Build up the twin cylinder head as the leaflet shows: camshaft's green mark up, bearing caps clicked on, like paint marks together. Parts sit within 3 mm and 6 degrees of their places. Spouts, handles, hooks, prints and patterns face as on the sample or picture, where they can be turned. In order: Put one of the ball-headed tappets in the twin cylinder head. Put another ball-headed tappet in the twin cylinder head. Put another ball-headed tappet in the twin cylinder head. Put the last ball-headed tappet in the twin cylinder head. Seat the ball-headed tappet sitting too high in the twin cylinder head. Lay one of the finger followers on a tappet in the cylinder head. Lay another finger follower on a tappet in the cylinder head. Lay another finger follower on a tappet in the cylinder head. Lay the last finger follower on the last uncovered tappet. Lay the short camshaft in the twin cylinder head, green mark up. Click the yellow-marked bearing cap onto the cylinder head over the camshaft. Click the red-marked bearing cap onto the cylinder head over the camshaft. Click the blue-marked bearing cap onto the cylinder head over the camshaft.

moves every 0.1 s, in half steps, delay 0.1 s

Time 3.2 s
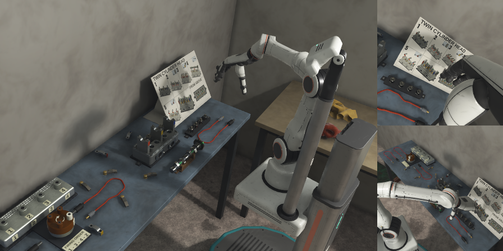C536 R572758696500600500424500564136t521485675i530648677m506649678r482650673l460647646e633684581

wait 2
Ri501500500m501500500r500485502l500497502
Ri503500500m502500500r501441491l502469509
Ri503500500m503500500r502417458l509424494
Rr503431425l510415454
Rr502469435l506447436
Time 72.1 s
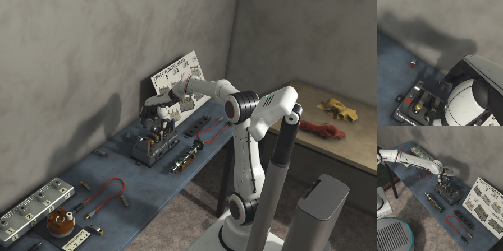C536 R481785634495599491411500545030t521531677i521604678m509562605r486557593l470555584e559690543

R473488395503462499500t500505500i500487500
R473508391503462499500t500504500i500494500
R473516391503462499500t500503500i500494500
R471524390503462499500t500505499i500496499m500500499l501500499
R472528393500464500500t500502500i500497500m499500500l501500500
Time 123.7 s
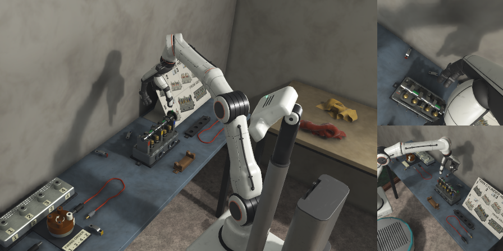C536 R485757641525596484419529551100t521505677i534627678m509627678r486557594l470556585e551696551

R489588460499500502500
R495586471501500503500
R498576482501500503500
R499558491
R501532496
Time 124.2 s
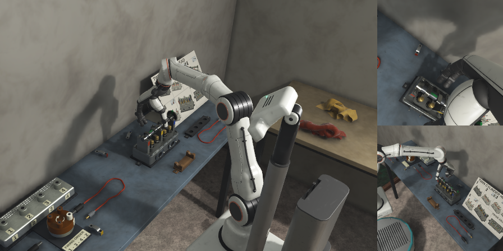C536 R482779633524596485419529551100t521506677i534627678m509627678r486557594l470556585e553692545

R503510497
R503496499
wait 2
Rt500498500i498503500m500493498
Rt500491501i495510501m498468486
Rt500484500i492515500m498447461
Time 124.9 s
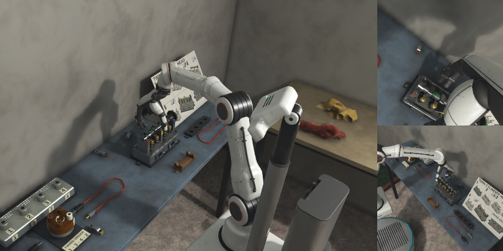C536 R482782632524596485419528551100t521505677i533628678m509625678r486557594l470556585e553693545

Rt500483498i491512499m500448443
Rt500489497i493510497m504470446
Rm503490469
Rm500498488
Rt500499500m500500496
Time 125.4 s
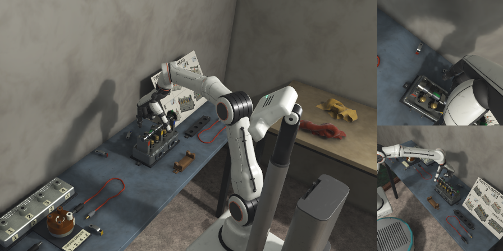C536 R482782632524596485419528551098t521485675i522647676m509562609r486557594l470556585e553693545

hold
Rm500500499
hold
hold
R492486474501500503500t500511502i499488502
R483478445502500505500t500517502i499482502
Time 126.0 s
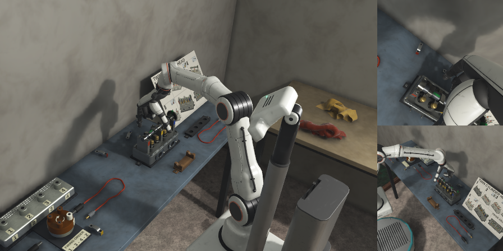C536 R482782632524596485419528551099t521485675i522648676m509562606r486557594l470556585e553693545

R475482419504500506500t500516501i500484501
R470496405504498506500t500510500i500488500
R466506397502498505500t500510500i500488500
R468510398502500505500t500512500i500487500
R468512398502500505500t500511500i500488500
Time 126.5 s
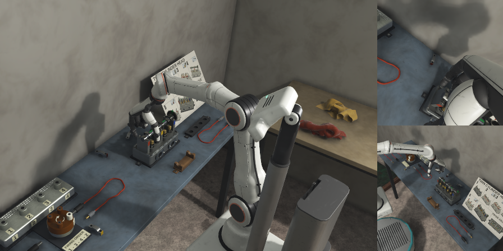C536 R474780609519598488417522551063t521507677i521622678m509562606r486557594l470556585e558686530

R467512400502498505500t500509500i500495500
R467516400502498507500t500498500
R469516402502500507500t500503500i501494500m500500498r500500499l500500499
R469518400502500507500t500500499i500498500m500499500r500500501l500499500
R469518400502500507500t500504500i500499500m500500501
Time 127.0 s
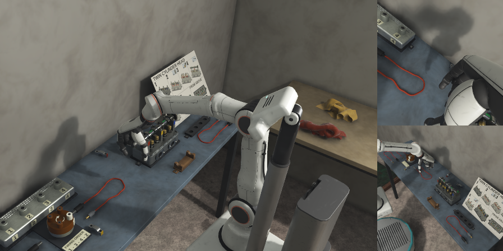C536 R465785582514599492416516551049t521516677i521611678m509562605r486557593l470556584e565683518

R471520403502498505500t500501500i500501500m500500501r500500501
R468520404502498505500t500508500i500493500m500500498r500500498l501501498
R468522404502500507500t500502500i500501500m500500499r500500499l501501500
R469524402502500507500t500502500i500502500m500500501
R471526403502498507500t500499500m500500501r500500501l500500501
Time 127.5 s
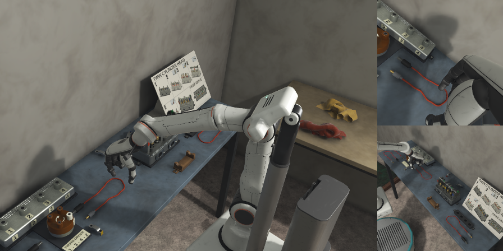C536 R455791555508600496415509551043t521522677i521610678m509562604r486557593l470556584e569683512

R470528405502498507500
R470532405500500506500
R469534407500500506500
R472540410502500507500
R473546414502500507500
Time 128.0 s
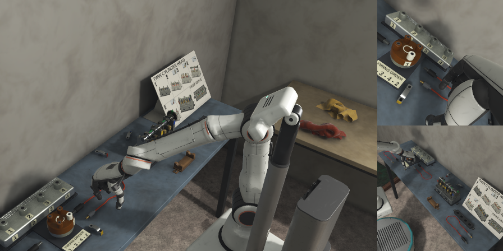C536 R446799529503600499414503551044t521521677i521612678m509562605r486557594l470556585e566683511

R480550436
R488548462499498504500
R497528484
R501510496499500504500
hold
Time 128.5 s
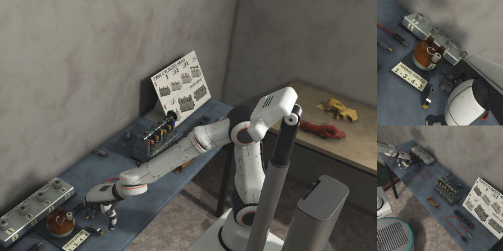C536 R442810516500600500413500550044t521521677i521612678m509562605r486557594l470556585e556685509

hold
R488512504
R474528508
R475540506499500497500
R483540505t500504500i500497500
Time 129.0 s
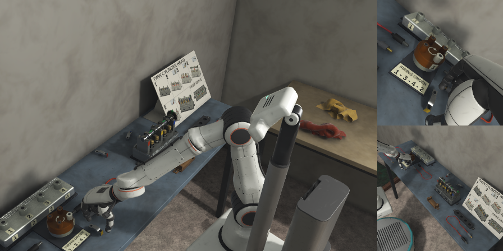C536 R438815517500600500413500550044t521521677i521612678m509562605r486557594l470556585e552686509

R494534504t500506500i500495500
R499522502t500506500i500495500
R502508501t500505500i500495500
Rt500504500i500495500
Rt500499500i500499500
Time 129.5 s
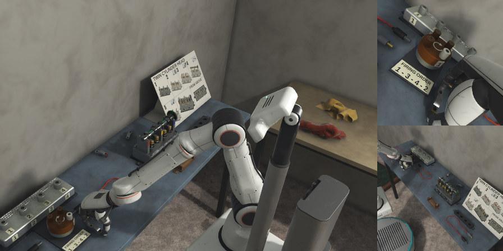C536 R436821518500600500413500550036t521527677i521607678m509561605r486557594l470556585e544688509

Rt501513498i502487498m500500498r500500498l500500498
Rt502527494i503473494m500500495r500500496l501500496
R502500501t503538490i504464490r500500496
R504496501t503536490m500500495r500500496l501501496
R504474506500502500500t503537489i505462489m500500496r500500496l501501496
R505448515t503537490m500500496r500500496
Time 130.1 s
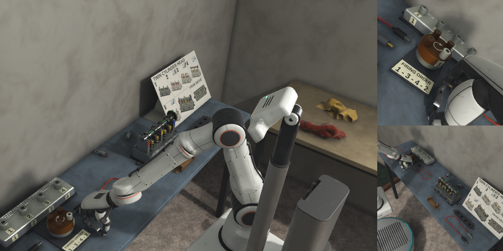C536 R437821517500600500413500550032t522530676i521605678m509562600r486557589l470556580e544688509

R515430537m500500496r500501496l500501497
R524428559m500500496r500501496l500501497
R530436576m500500496r499501496l500501497
R535446587m500501496r499501496l500501497
R538454592
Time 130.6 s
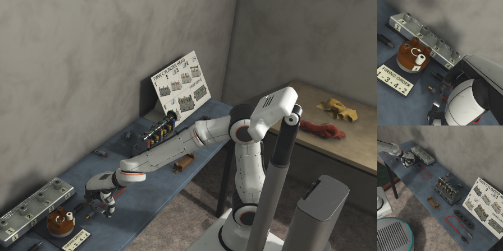C536 R441805529500600500414500551032t521530676i522604678m509562593r486558583l470558575e558684511

R537458594m500502498r500502498l500501498
R536462595500502500500
R536466595
R538468598m500500499r499502499
R539472594
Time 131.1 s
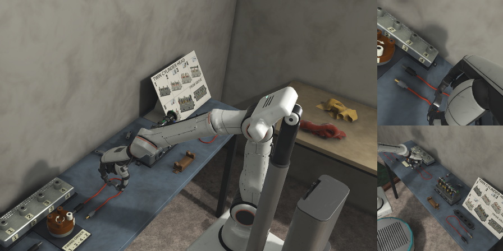C536 R451795555499600499414500552033t521530676i522604678m509564590r486560580l469559572e568683512

R540472597
R538474596503502499500
R540474599
R540478599
R540478599
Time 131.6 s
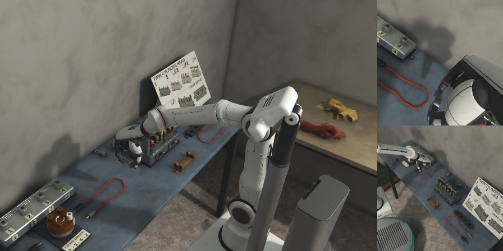C536 R461787581500600499415500552033t521530676i522604678m509564589r485561579l469559572e569683514

R538478596
R538480596
R540482599
R540484599
R538484596500502500500
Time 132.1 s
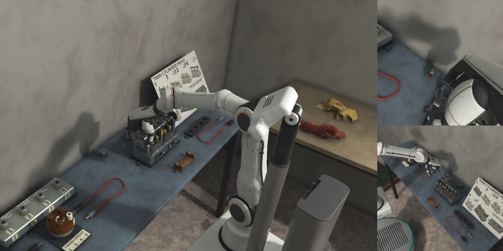C536 R471782608500600499415500552033t521530676i522604678m509564589r485561579l469559572e565684522

R540486599
R540490599503502499500
R540498597
R538506592
R531520575502502501500
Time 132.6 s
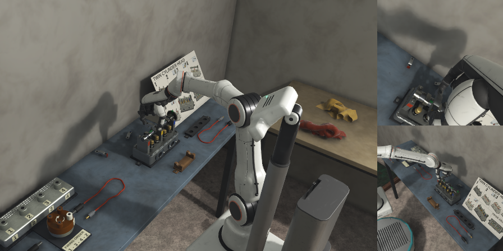C536 R481779635500600499415501553033t521530676i522604678m509564589r485561579l469559572e561688536

R521530548
R510522520
R503504503
hold
hold
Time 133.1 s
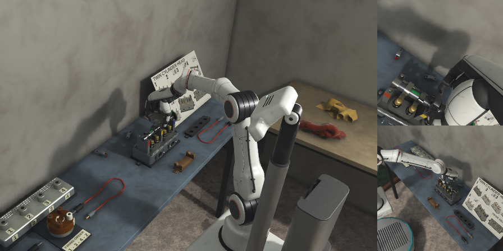C536 R486784647500600499416501554033t521530676i522604678m509564589r485561579l469559572e559691545

hold
hold
R502506494503500499500
R503512491504500499500
R503512491
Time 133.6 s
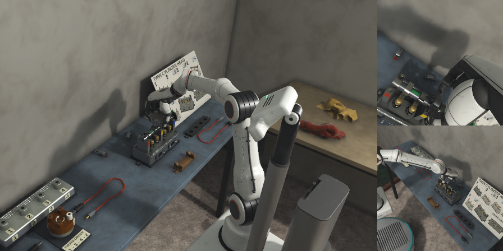C536 R486785647501600500416501554033t521530676i522604678m509564589r485561579l469559572e559691544

R502510494t504537489i504463489
R501510498
R501512498
R503514499
R503518497
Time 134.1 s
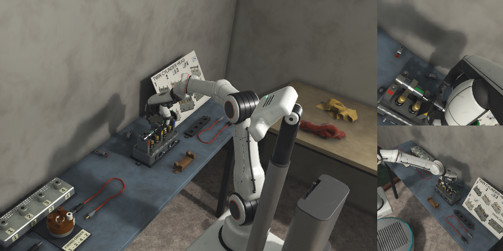C536 R486789646501600501416500554033t521530676i520605678m509564589r485561579l469559572e559691544

R501518496
hold
hold
R501506498
R501498498
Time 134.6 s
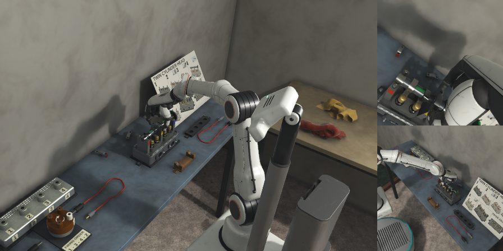C536 R486789646500600502416499554033t521530676i520604678m509564589r485561579l469559572e559691544

R501494498
R501494498
R501494498
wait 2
Rt502519496i503481496
R501496498t500501500i500500501
Rt500499500i500501500
Rt500499500i500501500
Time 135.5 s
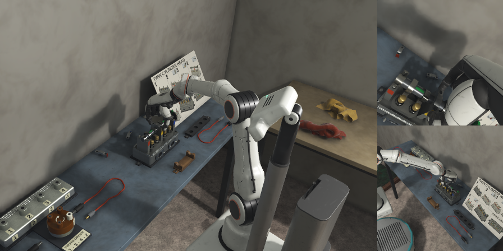C536 R486789646501600501416500554035t521528676i520606678m509564589r485561579l469559572e559691544

Rt500499500i500501500
R503492499t500498500i500502500
R501466498500504500500t500494500i500505500m500499506r500498505l501498504
R495440496500512500500t500503500i501496500m500498517r500496515l501496513
R471444486497524501500t500510500i501489500
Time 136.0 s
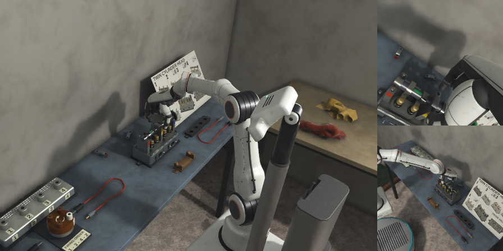C536 R486784646500600501417500556041t521524676i520610678m509563593r486559582l469558575e559690543

R447466477497534501500t501513500i501487500r500499508
R433488472497536501500t500512500i500487500
R432504472497536501500t500509500i500494500
R435516473499536504500t500503500i500495500
R435518473499536504500t500502500
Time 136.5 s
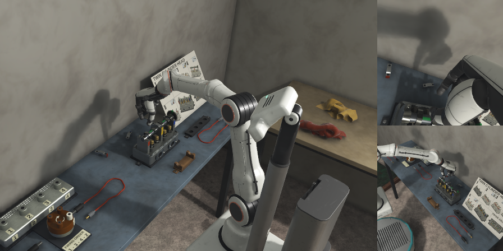C536 R471779640499600498438501579016t521540677i521594678m509561606r486557594l470555585e556689538

R436520471499536504500t501508498i501488497m500500498r500500499l501500498
R436524471501536504500t500501500i500499500m500501500r501500500l501500500
R432528470501538504500r500500501
R428532468499542504500i499505501m500500501r500500501l500500501
R425540467499546504500
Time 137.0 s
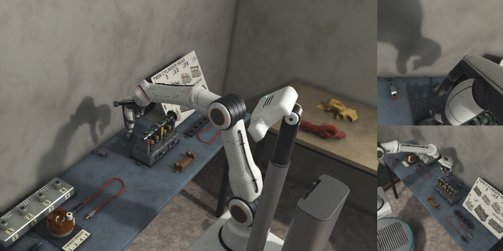C536 R452786632494600498470500595013t521542676i522591678m509562605r486557594l470555585e546692538

R419546465501548504500
R419554465502550507500
R423564466502552507500
R441566475501548504500
R462564482501540504500
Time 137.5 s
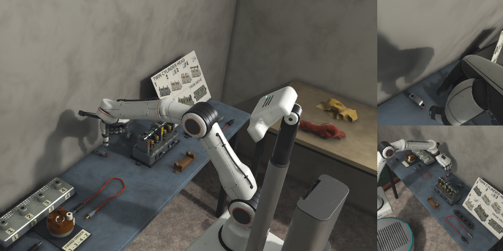C536 R430800624488599502516500599013t521542677i522591678m509562606r486557594l470555585e525704540

R482546490501526503500
R497520497
hold
hold
hold
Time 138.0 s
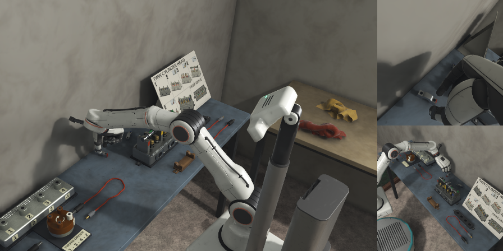C536 R426808622487599505532500595013t521542677i522591678m509562606r486557594l470555585e516713541

hold
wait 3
R503514516
R503530529499502502500
R500540530
R500538519t500503500i500498500
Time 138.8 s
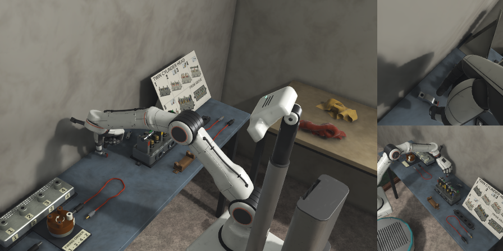C536 R426813626487599504532500595013t521542677i522591678m509562606r486557594l470555585e515715543

R502532507t500506500i500496500
R503524503i500496500
R502510501t500505500i500495500
Rt500504500i501496500
Rt500504500i501495500
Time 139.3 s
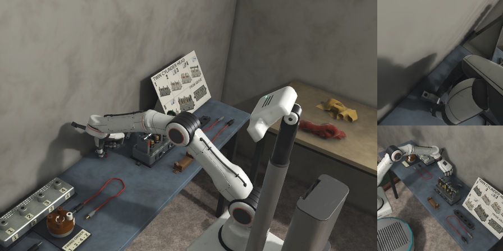C536 R426820628487599504532500595004t521548677i522585678m509562605r486557594l470555585e513719546

Rt500504500i501495500
Rt500503499i500497499r500500499l500500499
Rt501508497i501492497m500500496r500500496l500501497
R504496499t501514495i502487495m500499495l501501496
R507482498500504500500i502487495r500500496l501501496
